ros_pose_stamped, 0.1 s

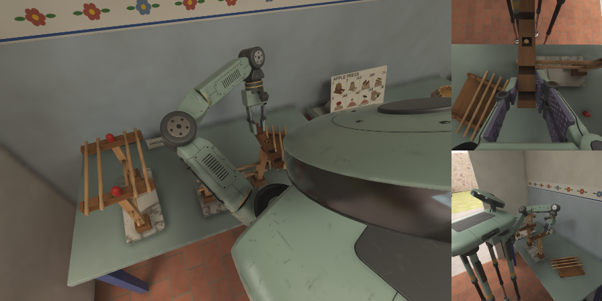R 511 -242 1045, -43 17 -89, 37 93 0, 27. Base. Camera 162 232 1590, 48 -43 -76, -66 -75 0
pose: {position: {x: 0.5108, y: -0.2418, z: 1.0454}, orientation: {x: -0.183, y: -0.953, z: -0.044, w: 0.236}}
gripper: {position: 0.0275}
base: {forward: 0.0000, left: 0.0000, turn_left: 0.000}

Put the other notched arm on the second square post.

pose: {position: {x: 0.5109, y: -0.2418, z: 1.0410}, orientation: {x: -0.183, y: -0.953, z: -0.043, w: 0.237}}
gripper: {position: 0.0168}
base: {forward: 0.0000, left: 0.0002, turn_left: 0.000}
